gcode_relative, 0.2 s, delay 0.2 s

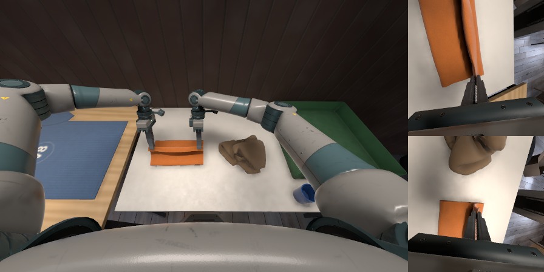R 512 27 91, -45 -1 -89, -89 -1 45, 4. L 509 282 91, -45 -1 -89, -89 -1 45, 4. Base. Head 0 54. Camera 130 2 728, 58 0 -82, 0 -100 0

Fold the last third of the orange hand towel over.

T1 G91 G1 X11.0 Y0.3 Z-12.6 A0.0 B1.3 C0.0 S0.0
T2 G91 G1 X10.9 Y0.6 Z-12.8 A0.0 B1.4 C0.1 S0.0
